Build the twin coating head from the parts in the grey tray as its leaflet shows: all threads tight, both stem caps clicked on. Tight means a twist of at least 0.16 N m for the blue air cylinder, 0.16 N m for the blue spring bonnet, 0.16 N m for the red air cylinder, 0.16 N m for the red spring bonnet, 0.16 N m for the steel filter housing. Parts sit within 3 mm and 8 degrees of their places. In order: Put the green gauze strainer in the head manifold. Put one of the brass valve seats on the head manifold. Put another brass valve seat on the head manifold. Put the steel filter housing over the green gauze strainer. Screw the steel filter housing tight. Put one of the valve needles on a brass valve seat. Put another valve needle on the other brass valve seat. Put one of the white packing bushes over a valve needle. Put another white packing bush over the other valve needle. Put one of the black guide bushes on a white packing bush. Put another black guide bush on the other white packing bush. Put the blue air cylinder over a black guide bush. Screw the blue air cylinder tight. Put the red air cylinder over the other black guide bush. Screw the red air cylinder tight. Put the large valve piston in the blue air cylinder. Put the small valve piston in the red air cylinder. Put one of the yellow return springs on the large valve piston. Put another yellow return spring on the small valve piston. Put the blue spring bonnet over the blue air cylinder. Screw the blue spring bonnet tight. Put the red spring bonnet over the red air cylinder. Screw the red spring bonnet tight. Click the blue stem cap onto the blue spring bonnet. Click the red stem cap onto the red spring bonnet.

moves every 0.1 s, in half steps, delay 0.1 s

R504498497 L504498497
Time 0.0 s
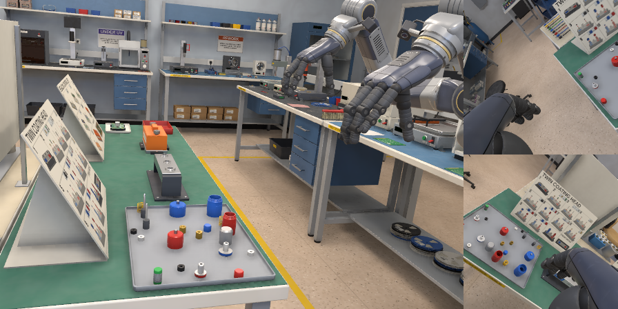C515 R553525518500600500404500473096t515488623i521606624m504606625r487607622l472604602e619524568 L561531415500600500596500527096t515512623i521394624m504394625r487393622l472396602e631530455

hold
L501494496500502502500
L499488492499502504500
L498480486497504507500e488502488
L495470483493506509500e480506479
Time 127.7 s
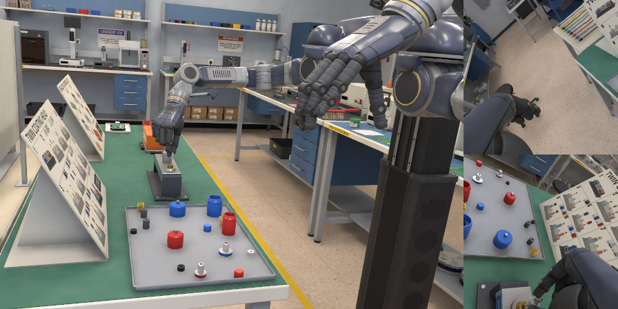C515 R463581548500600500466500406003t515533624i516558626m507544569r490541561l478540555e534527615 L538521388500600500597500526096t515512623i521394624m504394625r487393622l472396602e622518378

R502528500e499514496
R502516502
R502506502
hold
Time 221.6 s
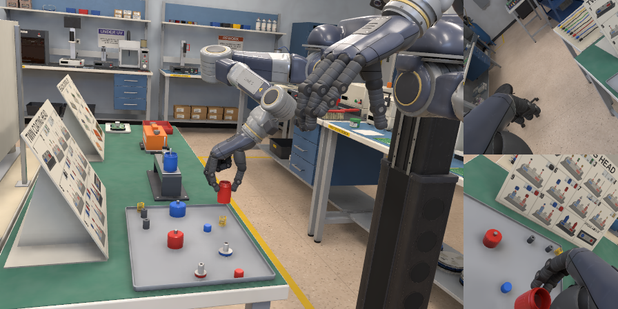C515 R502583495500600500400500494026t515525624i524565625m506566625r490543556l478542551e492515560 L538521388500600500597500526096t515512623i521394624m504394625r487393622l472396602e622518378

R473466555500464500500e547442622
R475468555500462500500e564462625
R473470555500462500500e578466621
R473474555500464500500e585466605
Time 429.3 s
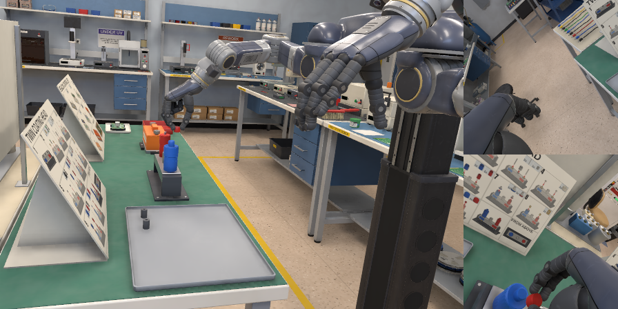C515 R465561554500600500400500490011t515533624i524559625m506559625r490543556l478542551e540502619 L538521388500600500597500526096t515512623i521394624m504394625r487393622l472396602e623517378

R464508597e530516509
R467512589e521518506
R471516578e513520504
R479514556e504518501
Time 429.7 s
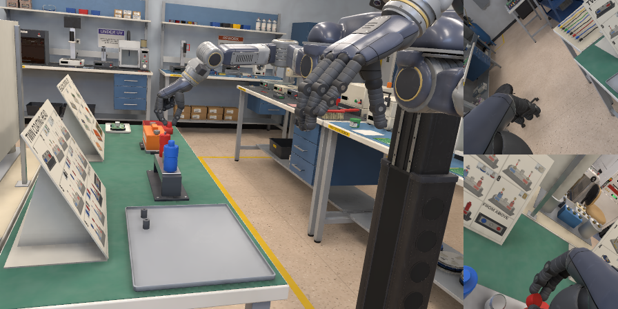C515 R457563575500600500400500490011t515533624i524559625m506559625r490543556l478542551e548506621 L538521388500600500597500526096t515512623i521394624m504394625r487393622l472396602e623517378

R489512532e500512500
R496506515
hold
Rt502515495m499492496
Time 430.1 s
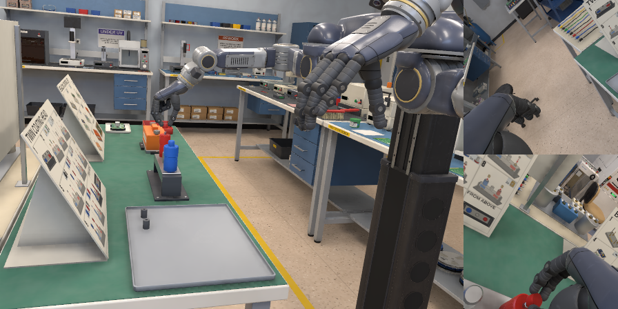C515 R453566583500600500400500490011t515533624i524559625m506559625r490543556l478542551e549508622 L538521388500600500597500526096t515512623i521394624m504394625r487393622l472396602e623517378

hold
hold
hold
hold
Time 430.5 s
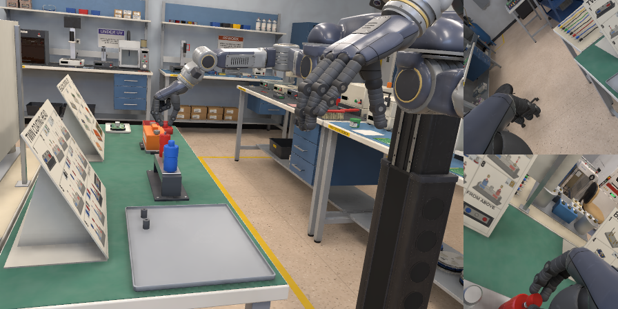C515 R453565583500600500400500490011t515533624i524559625m506558624r490543556l478542551e550508622 L538521388500600500597500526096t515512623i521394624m504394625r487393622l472396602e623517378

R504500497
hold
hold
hold
R502508502t502519493i498490497m500492496
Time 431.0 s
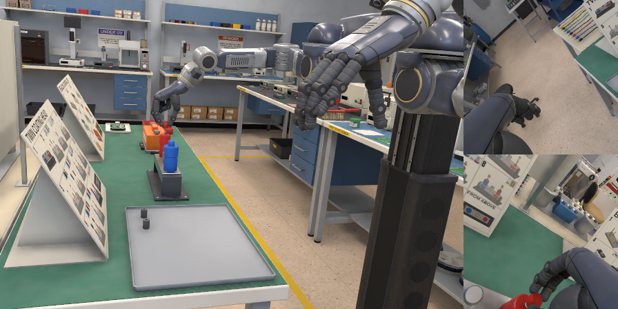C515 R453566583500600500400500490011t515533624i524559625m506558624r490543556l478542551e549508622 L538521388500600500597500526096t515512623i521394624m504394625r487393622l472396602e623517378

R502516502t502520493m500491496
R502518502t502521492i498489496
R502516502m500490496
R504514501
